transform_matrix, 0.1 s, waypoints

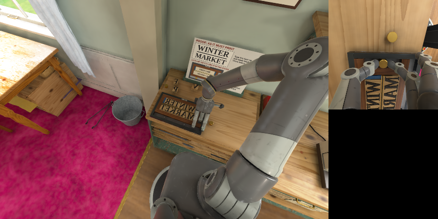R 491 97 46, -8 -8 -99, -100 3 8, 21, tips 0 -23 176, 30 94 176, 0 21 178, -30 94 176. Base. Camera 2 180 878, 46 17 -87, 35 -94 0
matrix: -0.023 -0.997 -0.078 0.491 -0.996 0.030 -0.082 0.097 0.084 0.076 -0.994 0.046; gripper: 0.021; thumb: 0.000 -0.023 0.176; index: 0.030 0.094 0.176; middle: 0.000 0.021 0.178; ring: -0.030 0.094 0.176
base: 0.000 0.000 0.000

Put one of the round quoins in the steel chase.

matrix: -0.033 -0.997 -0.076 0.491 -0.996 0.039 -0.086 0.097 0.088 0.073 -0.993 0.042; gripper: 0.007; thumb: 0.000 -0.018 0.174; middle: 0.000 0.013 0.175; ring: -0.030 0.095 0.176
